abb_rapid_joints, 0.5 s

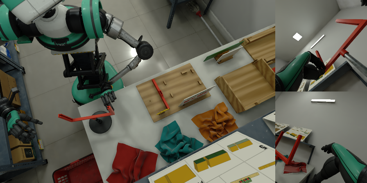R joints 70 67 -72 112 -135 -9 -131, 561 -95 1044, 42 74 -52, 54 26 80, 96, tips 15 -12 123, 21 106 124, 4 106 125, -13 107 122, -28 104 102. L joints 45 58 -84 115 -85 -99 105, 491 243 978, 92 38 7, 3 10 -99, 0, tips 15 -43 124, 23 -51 125, 7 -51 125, -10 -41 58, -21 -40 54. Torso joints 230. Base. Camera 687 364 1791, -33 3 -94, 9 100 0
T_ROB_R: MoveAbsJ [69.7,67.2,-72.3,112.0,-134.9,-9.1,-131.2], vmax, fine, tool0;
T_ROB_R: g_MoveTo 96.0;
T_ROB_R: Set_thumb [15.0,-12.0,123.1];
T_ROB_R: Set_index [21.1,105.7,124.2];
T_ROB_R: Set_middle [4.0,106.2,125.3];
T_ROB_R: Set_ring [-12.5,106.7,121.6];
T_ROB_R: Set_little [-28.1,104.4,102.2];
T_ROB_L: MoveAbsJ [44.6,57.6,-83.6,114.7,-84.6,-98.9,105.0], vmax, fine, tool0;
T_ROB_L: g_MoveTo 0.0;
T_ROB_L: Set_thumb [15.1,-42.9,124.1];
T_ROB_L: Set_index [23.3,-51.5,124.9];
T_ROB_L: Set_middle [6.5,-51.3,124.7];
T_ROB_L: Set_ring [-9.6,-40.8,58.5];
T_ROB_L: Set_little [-21.2,-39.6,53.7];
Set_torso [229.7];
Set_base [0.0,0.0,0.0];

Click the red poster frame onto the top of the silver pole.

T_ROB_R: MoveAbsJ [69.6,67.2,-72.3,112.0,-134.9,-9.1,-131.2], vmax, fine, tool0;
T_ROB_R: Set_thumb [14.9,-11.9,123.1];
T_ROB_R: Set_index [21.1,105.6,124.3];
T_ROB_R: Set_middle [3.9,106.2,125.3];
T_ROB_R: Set_ring [-12.6,106.7,121.6];
T_ROB_L: MoveAbsJ [44.0,58.4,-83.6,116.6,-84.1,-99.0,104.1], vmax, fine, tool0;
T_ROB_L: Set_thumb [18.1,-66.9,112.1];
T_ROB_L: Set_index [20.3,-39.5,119.9];
T_ROB_L: Set_middle [5.5,-40.3,118.7];
T_ROB_L: Set_ring [-10.2,-41.9,57.4];
T_ROB_L: Set_little [-20.8,-41.3,53.1];
Set_base [-0.1,0.2,0.0];
